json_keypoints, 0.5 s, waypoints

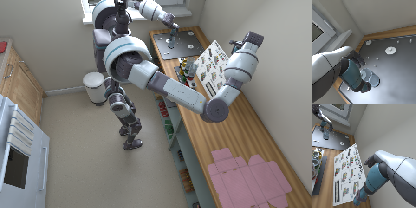R 723 -194 1230, 1 -1 -100, 64 77 0, 119, tips 21 -14 152, 30 130 154, 6 130 155. L 598 459 971, 0 0 -100, -76 -66 -1, 70, tips 21 -13 154, 30 -103 155, 6 -103 155. Base. Camera -134 -870 2012, 24 51 -83, 94 -34 7
{"right": {"points": [722.5, -193.4, 1349.6, 679.1, -247.7, 1229.6, 767.6, -140.5, 1229.6], "thumb": [21.3, -13.6, 151.9], "index": [29.9, 129.6, 153.6], "middle": [5.8, 130.3, 154.5]}, "left": {"points": [597.5, 458.3, 1091.2, 564.1, 429.4, 971.0, 631.8, 488.1, 971.5], "thumb": [21.2, -13.1, 153.6], "index": [30.2, -102.9, 154.6], "middle": [5.6, -103.2, 154.6]}, "base": [0.0, 0.0, 0.000]}

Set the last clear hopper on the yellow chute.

{"right": {"points": [722.7, -193.3, 1349.8, 679.3, -247.6, 1229.8, 767.8, -140.5, 1229.8], "thumb": [21.2, -13.5, 151.9], "index": [30.0, 129.5, 153.6]}, "left": {"points": [596.9, 458.5, 1043.8, 563.4, 429.4, 923.6, 631.4, 488.4, 924.0], "thumb": [21.2, -12.7, 153.6], "index": [30.2, -103.1, 154.6], "middle": [5.6, -103.4, 154.7]}, "base": [-0.1, 0.0, 0.000]}
